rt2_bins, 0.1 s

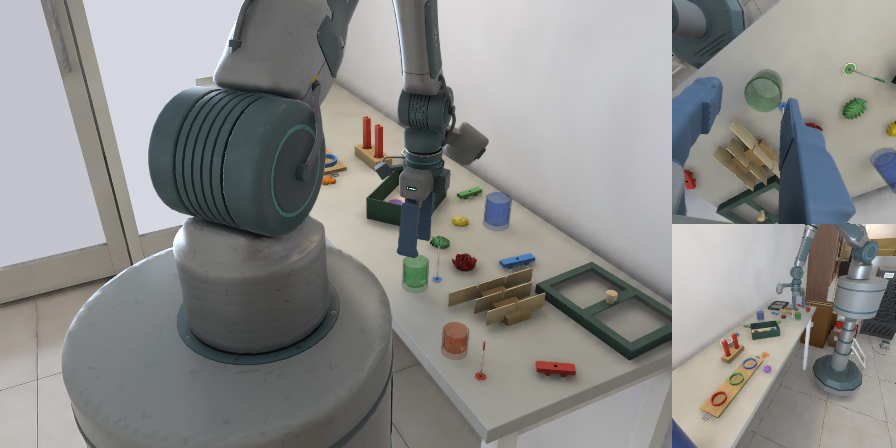R 394 348 100, 0 0 -100, 70 71 0, 62. Base. Camera -34 -507 685, 25 82 -51, 95 -32 -4

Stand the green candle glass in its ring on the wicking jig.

0 128 128 126 128 128 128 79 128 128 128
